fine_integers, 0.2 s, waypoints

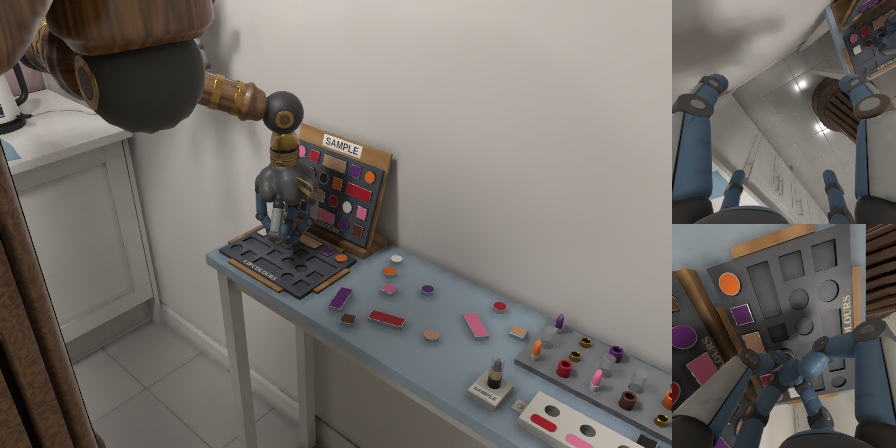R 547 -111 36, 1 0 -100, -26 96 0, 8, tips 0 -9 178, 34 0 132, 0 18 178, 17 0 149. L 642 257 329, 0 0 -100, 0 -100 0, 195, tips 0 110 179, 110 0 179, 0 -110 179, -110 0 179. Base. Camera -353 -693 709, 76 39 -52, 46 -89 0
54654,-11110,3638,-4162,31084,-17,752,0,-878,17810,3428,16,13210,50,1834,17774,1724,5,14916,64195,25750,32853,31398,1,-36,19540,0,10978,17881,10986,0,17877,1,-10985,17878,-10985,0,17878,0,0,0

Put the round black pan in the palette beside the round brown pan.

54697,-11048,2893,-4042,31112,43,0,0,-453,17597,3467,22,13223,-33,1294,17491,1714,4,14934,64209,25727,32851,31411,9,-30,19540,0,10978,17881,10986,0,17877,1,-10986,17877,-10985,0,17878,9,39,1
